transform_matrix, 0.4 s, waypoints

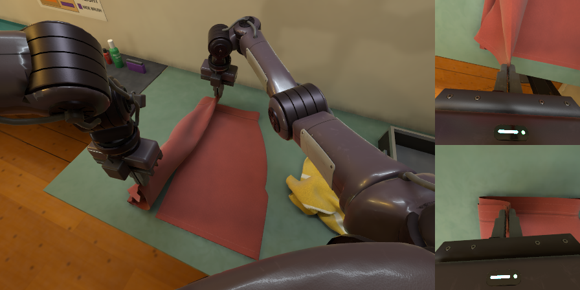R 706 -243 77, 17 -4 -98, -60 -80 -7, 5. L 390 48 166, 0 0 -100, -57 -82 0, 2. Base. Head -20 52. Camera 126 -27 570, 57 -21 -79, -34 -94 0
right matrix: 0.784 -0.597 0.173 0.706 -0.599 -0.800 -0.042 -0.243 0.163 -0.070 -0.984 0.077; gripper: 0.005
left matrix: 0.824 -0.567 0.000 0.390 -0.567 -0.824 -0.001 0.048 0.001 0.000 -1.000 0.166; gripper: 0.002
base: 0.000 0.000 0.000
head: -0.350 0.908

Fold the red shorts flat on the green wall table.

right matrix: 0.789 -0.590 0.173 0.706 -0.593 -0.805 -0.039 -0.243 0.162 -0.072 -0.984 0.077; gripper: 0.002
left matrix: 0.824 -0.566 0.000 0.390 -0.566 -0.824 -0.002 0.048 0.001 0.001 -1.000 0.166; gripper: 0.000
base: -0.043 -0.078 0.051
